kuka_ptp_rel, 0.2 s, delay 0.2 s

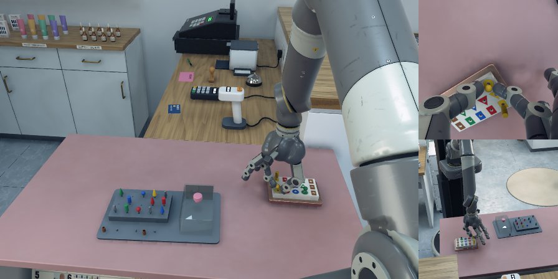R joints 7 48 -9 100 2 38 -67, 603 -130 58, 0 0 -100, 82 58 0, 13, tips 0 -19 176, 30 95 176, 0 17 178, -30 95 176. Torso joints 828. Base. Camera -74 253 697, 81 -21 -55, -24 -97 1

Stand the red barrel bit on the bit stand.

PTP_REL {A1 -0.06, A2 -0.47, A3 -0.08, A4 0.14, A5 -0.18, A6 0.37, A7 -0.04}
GRIP(14.9)
SET_index({index_x 0.0, index_y 11.0, index_z -6.8})
SET_ring({ring_x 0.0, ring_y 8.8, ring_z -5.8})
